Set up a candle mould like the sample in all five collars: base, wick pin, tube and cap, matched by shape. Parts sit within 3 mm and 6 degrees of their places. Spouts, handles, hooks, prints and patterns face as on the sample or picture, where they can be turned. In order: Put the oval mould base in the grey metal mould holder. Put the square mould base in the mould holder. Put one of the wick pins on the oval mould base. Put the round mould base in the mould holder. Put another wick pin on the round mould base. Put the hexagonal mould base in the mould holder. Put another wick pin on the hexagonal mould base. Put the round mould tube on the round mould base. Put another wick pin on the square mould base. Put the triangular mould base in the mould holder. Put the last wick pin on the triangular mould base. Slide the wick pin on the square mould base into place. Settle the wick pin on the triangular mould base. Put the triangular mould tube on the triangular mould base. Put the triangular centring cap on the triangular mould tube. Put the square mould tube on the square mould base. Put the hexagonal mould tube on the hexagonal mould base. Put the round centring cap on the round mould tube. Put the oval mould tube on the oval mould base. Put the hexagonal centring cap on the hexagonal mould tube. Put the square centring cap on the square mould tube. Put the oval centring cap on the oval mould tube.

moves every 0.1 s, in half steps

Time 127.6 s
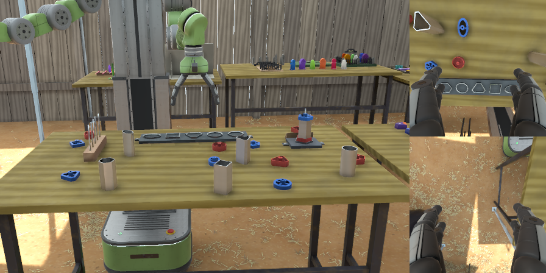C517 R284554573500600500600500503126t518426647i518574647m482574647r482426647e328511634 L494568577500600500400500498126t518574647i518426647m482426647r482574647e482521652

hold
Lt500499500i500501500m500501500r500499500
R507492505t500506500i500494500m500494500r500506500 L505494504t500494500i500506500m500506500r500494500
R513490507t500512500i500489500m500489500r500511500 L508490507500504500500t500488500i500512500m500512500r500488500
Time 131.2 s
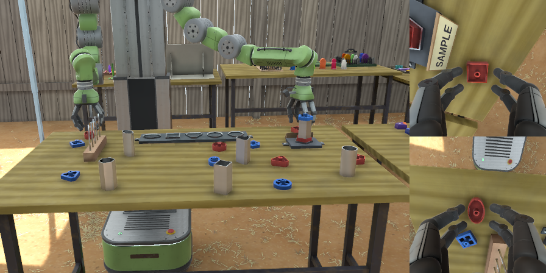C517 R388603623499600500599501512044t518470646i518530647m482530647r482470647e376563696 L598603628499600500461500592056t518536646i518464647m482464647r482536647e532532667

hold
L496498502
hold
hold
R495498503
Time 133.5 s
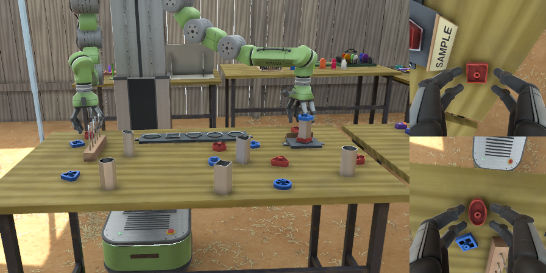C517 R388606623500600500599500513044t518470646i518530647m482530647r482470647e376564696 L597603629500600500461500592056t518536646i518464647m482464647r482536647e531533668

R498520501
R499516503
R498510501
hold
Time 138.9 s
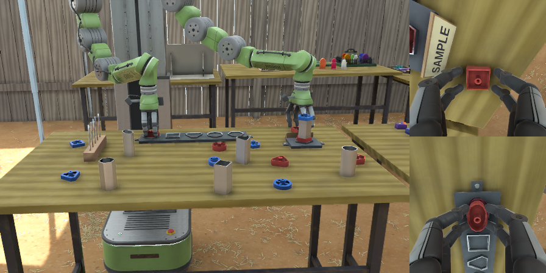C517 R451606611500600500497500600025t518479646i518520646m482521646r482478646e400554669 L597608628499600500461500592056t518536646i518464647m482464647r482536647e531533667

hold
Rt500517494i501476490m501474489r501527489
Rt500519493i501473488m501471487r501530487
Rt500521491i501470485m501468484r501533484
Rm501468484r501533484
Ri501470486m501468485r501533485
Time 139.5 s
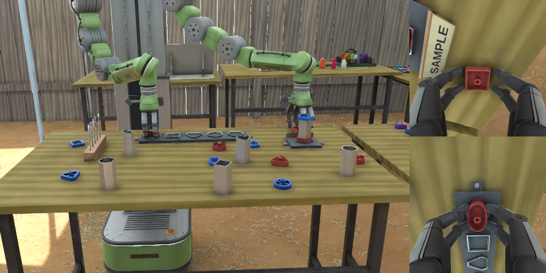C517 R451606611501600500497500600025t519479646i518520646m482521646r482478646e400554669 L597609628500600500461500592056t518536646i518464647m482464647r482536647e531533667

R496502502i501470486m501468485r501532485
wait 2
Rt500511496i500484494m500483494r500517494 L496498502t500495500i500505500m500505500r500495500
R496500502t500499500i500499500m500499500r500501500
Ri500501500m500501500r500499500 Lt500495500i500505500m500505500r500495500
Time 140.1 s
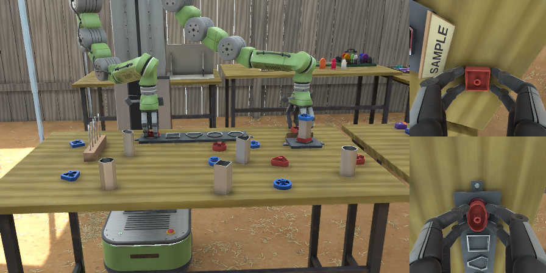C517 R451606611501600500497500600027t519478646i518521646m482522646r482477646e400554669 L597609628500600500461500592048t518532647i518468647m482468647r482532647e531534667

Rt500499500i500501500m500501500r500499500 L498498501t500495500i500506500m500506500r500494500
Rt500499500i500502500m500502500r500499500 Lt500495500i500506499m500506499r500494499
R499498503t500498500i500502500m500502500r500498500 Lt500495500i500506499m500506499r500494499
R496492502t500494500i500508500m500507500r500495500 Lt500496499i500508498m500508498r500492498
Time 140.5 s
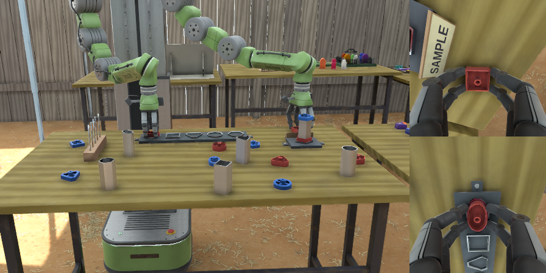C517 R451606611500600500497500600031t519476646i518523646m482523646r482475647e400554669 L597609628500600500461500592042t518529647i518471647m482471647r482529647e531533667

R496482500t499494500i500508500m500507500r500495500 Lt500487496i500520494m500520494r500480494
R493464495500502500500t499496500i500505500m500505500r500497500 Lt500478492i500532488m500532488r500469488
R490446490500506500500 Lt500477491i500534486m500534486r500466486
R479432475500512500500
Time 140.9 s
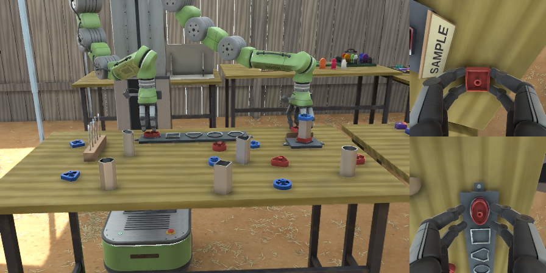C517 R449598610500600500500500600043t518471646i518530646m482530646r482471647e401552668 L597609628500600500461500592039t518527646i518472646m482472646r482527646e531533667

R468432463500518500500 Lt500478492m500533487r500467487
R463444456500522500500
R463460456500522500500
R469478464500516500500
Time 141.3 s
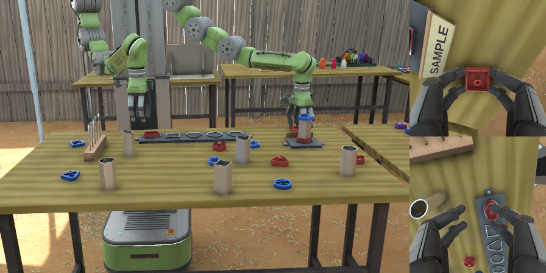C517 R442588600501600500514500599043t518471646i518529646m482530646r482471647e400547663 L597609628500600500461500592039t518527646i518472646m482472646r482527646e531534667

R478490476500512500500
R487496489
R493498495
hold
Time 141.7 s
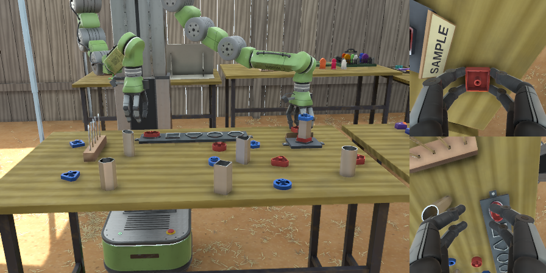C517 R440587598501600500518500598043t518471646i518529646m482530646r482471647e400546661 L597609628500600500461500592039t518527646i518472646m482472646r482527646e531534667

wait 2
Rt500498501i500502501m500502501r500498501
Rt500487504i500513503m500513503r500487503
Rt500471504i500529503m500529503r500471503
Rt500464501i500538500m500536500r500462500
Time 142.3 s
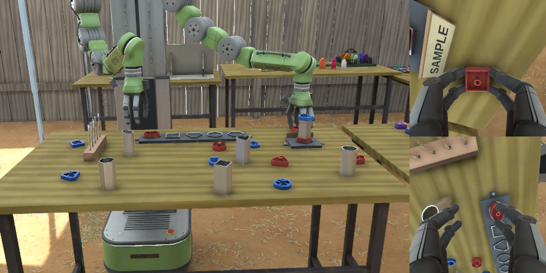C517 R440587598501600500518500598081t518451651i518548650m482548650r482452650e400546661 L597609628500600500461500592039t518527646i518472646m482472646r482527646e531534667

Rt500470497i500533497m500533497r500467497
Rt500482496
Rt500491498
Rt500496499
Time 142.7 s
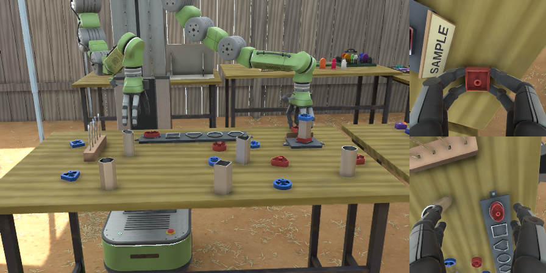C517 R440587598501600500518500598126t518426647i518574647m482574647r482427647e400546661 L597609628500600500461500592039t518527646i518472646m482472646r482527646e531534667

Rt500499500
hold
R499496503t500507500i500494500m500494500r500505500 L496494502
R499494503500502500500t500512500i500489500m500489500r500511500 L495490503
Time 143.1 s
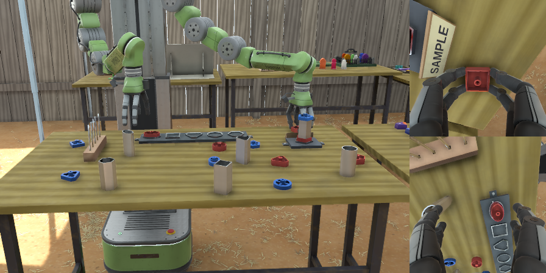C517 R440587598501600500518500598126t518427647i518573647m482573647r482427647e400546661 L597609628500600500461500592039t518527646i518472646m482472646r482527646e531534667

R496494502i500488500m500489500r500511500 L488484502499502498500
R496492500t500509499i500489499m500489499r500510499 L477480503
R493490499t500506500i500489500m500489500r500510500 L463476504500504500500
R494486497500502500500t500506500i500488500m500489500r500511500 L451472502
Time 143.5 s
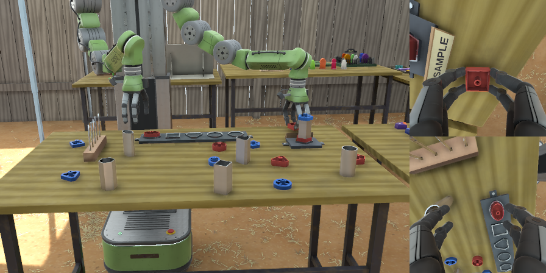C517 R440586597501600500519500598098t518441647i518556647m482556647r482443647e400545660 L592605628500600500462500593039t518527646i518472646m482472646r482527646e527537669

R490486494500504500500t500505500i500488500m500488500r500511500 L437472502500504500500
R490482490500506500500t500506500i500488498m500489499r500511500 L428476501500506500500
R486482487500508500500t500507499i500488492m500489494r500511495 L421480497501508502500
R484480484500508500500t500508500i500487487m500488489r500511491 L420484495501508502500
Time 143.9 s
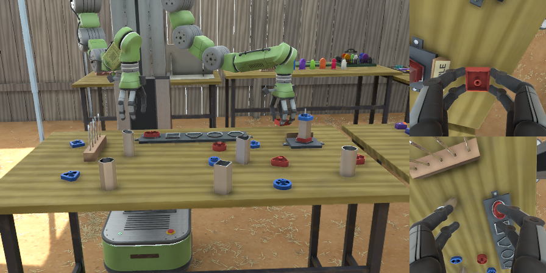C517 R438583595500600501523499597075t518449647i518540642m482542644r482457645e400543658 L577600627501600500466501594039t518527646i518472646m482472646r482527646e516544672

R481480481500510500500t500509499i500488486m500487485r500512485 L421486493501506502500
R479480477498512501500t500509495i500489491m500489489r500511488 L420486491501506502500
R478480476498512501500t500509492i500490496m500490494r500511492 L419486489501506502500
R477480474500512500500t500510488i500490499m500490498r500511497 L419488489501508502500
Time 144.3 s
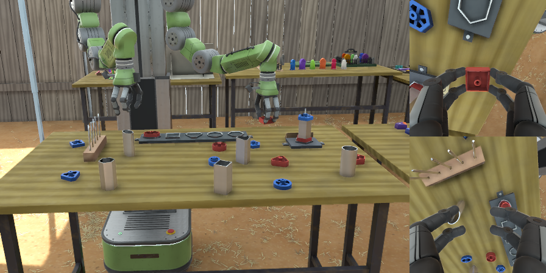C517 R434579590500600500530500595052t518460642i518528631m482529631r482470632e399540655 L563598626501600500470500595039t518527646i518472646m482472646r482527646e505548675

R477480474500514500500t500512488i500488499m500488499r500510499 L418490487499508503500
R477482474500514500500t500510492i500495500m500493500r500511500 L419490485499506503500
R474484473500514500500t500508496i500495500m500495500r500505500 L419492485501506502500
R474486473499514498500t500506499i500497500m500496500r500505500 L421494484500508500500
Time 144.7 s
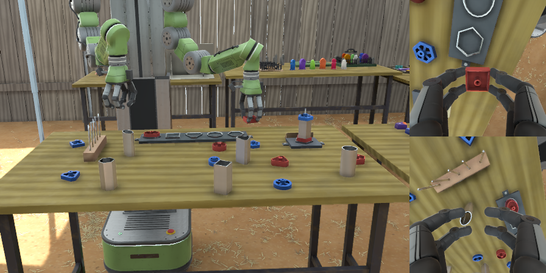C517 R429575584500600501540499591029t518473631i518518631m482519631r482482631e398537651 L545596622500600500475500597039t518527646i518472646m482472646r482527646e495549679

R475486470497514499500t500505500 L419498485500508500500
R475488470498514501500t500507500 L419498485501506502500
R473488471500514500500t500506500 L422496486501506502500
R473490471500514500500t500506500 L421496484499506503500
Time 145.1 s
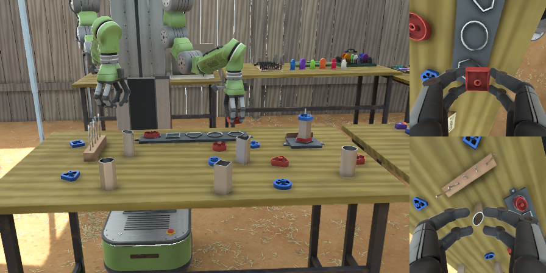C517 R424573577500600500549499587019t518481631i518516630m482516630r482484631e397535646 L529595619501600500480500598039t518527646i518472646m482472646r482527646e488549682

R473494471500516500500t500501499i500498499m500498499r500502499 L421498484498508501500
R475496470498516501500t500503498i500494497m500494497r500506497 L420498486500508500500
R473498471498514501500t500501500i500499500m500499500r500501500 L420496486500508500500
R472498470499514498500t500502501i500502501m500502501r500499501 L420498486499506503500
